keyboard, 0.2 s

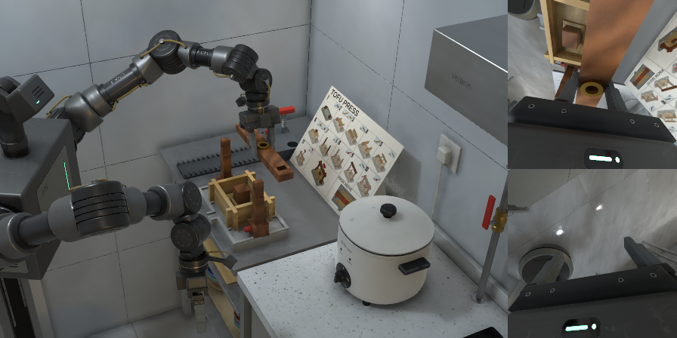R -124 1179 1115, 7 94 -32, 15 -33 -93, 110. L 30 1076 1677, 11 97 -23, 91 -1 41, 46. Base. Camera 1316, 0 56 83, 100 0 0

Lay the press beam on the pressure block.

L> a36 r9 s11 x12
